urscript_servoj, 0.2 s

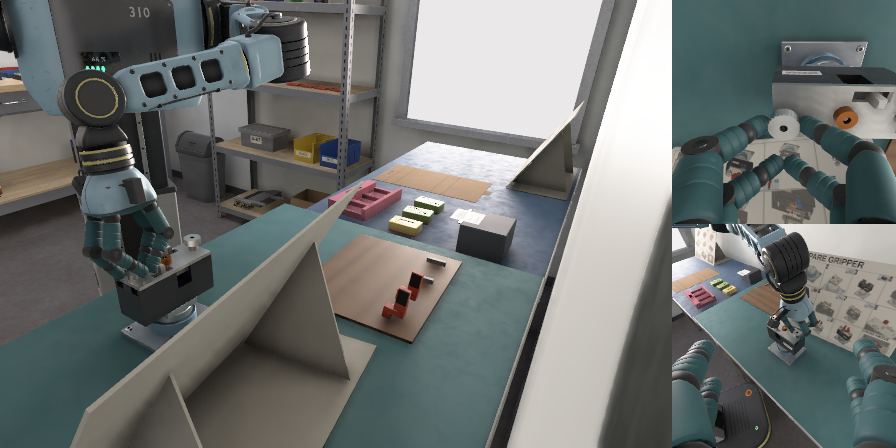R joints -32 50 59 127 -53 90 -137, 325 -302 351, 30 83 -48, 93 -37 -6, 112, tips 19 -66 131, 19 66 131, -19 66 131, -19 -66 131. L joints 85 -2 -99 80 -105 83 -162, 455 -82 141, 19 7 -98, -41 91 -2, 21, tips 19 19 131, 19 -19 132, -19 -7 128, -19 7 127. Torso joints 797. Base. Camera 1032 -160 460, -74 52 -42, 56 83 4
servoj([-0.5598, 0.8762, 1.0383, 2.2188, -0.9300, 1.5702, -2.3859]) # right
rq_move(0) # right
set_thumb([0.019, -0.066, 0.131]) # right
set_index([0.019, 0.066, 0.131]) # right
set_middle([-0.019, 0.066, 0.131]) # right
set_ring([-0.019, -0.066, 0.131]) # right
servoj([1.4907, -0.0335, -1.7266, 1.3934, -1.8292, 1.4475, -2.8228]) # left
rq_move(206) # left
set_thumb([0.019, 0.019, 0.131]) # left
set_index([0.019, -0.019, 0.132]) # left
set_middle([-0.019, -0.007, 0.128]) # left
set_ring([-0.019, 0.007, 0.127]) # left
set_torso([0.797])
set_base([0.000, 0.000, 0.0000])

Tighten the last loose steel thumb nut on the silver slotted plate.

servoj([-0.5598, 0.8764, 1.0380, 2.2178, -0.9299, 1.5704, -2.3866]) # right
servoj([1.4850, -0.0494, -1.7232, 1.3674, -1.8241, 1.4734, -2.7146]) # left
rq_move(188) # left
set_thumb([0.019, 0.024, 0.131]) # left
set_index([0.019, -0.024, 0.132]) # left
set_middle([-0.019, -0.012, 0.128]) # left
set_ring([-0.019, 0.012, 0.127]) # left
set_base([0.000, 0.000, -0.0001])
